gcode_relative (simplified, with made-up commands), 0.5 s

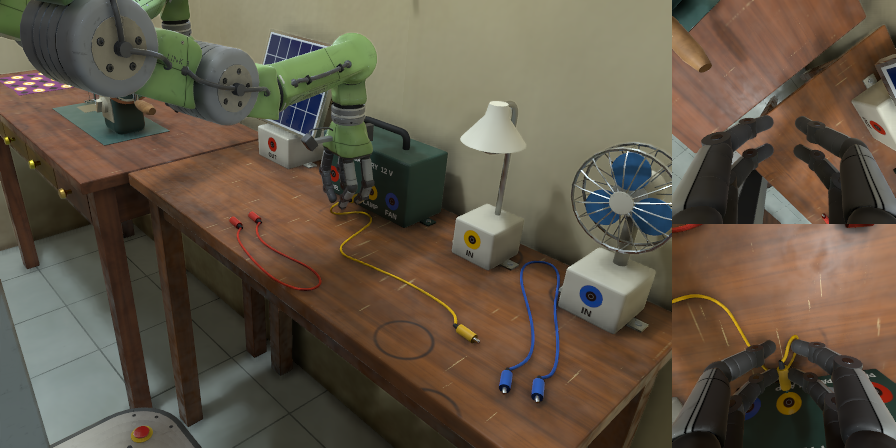R 521 -104 51, 1 0 -100, 14 99 0, 16, tips 18 -16 146, 18 16 147, -18 11 146, -18 -14 147. L 447 355 135, 6 2 -100, 78 -63 3, 24, tips 18 20 147, 18 -20 147, -18 -20 147, -18 20 146. Base. Camera -147 -829 522, 59 66 -47, 76 -66 2

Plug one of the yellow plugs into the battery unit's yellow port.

T1 G91 G1 X15.4 Y-0.3 Z-0.1 A-0.2 B0.4 C1.2 S16.0
T2 G91 G1 X0.0 Y0.0 Z0.0 A0.0 B0.0 C0.0 S24.1
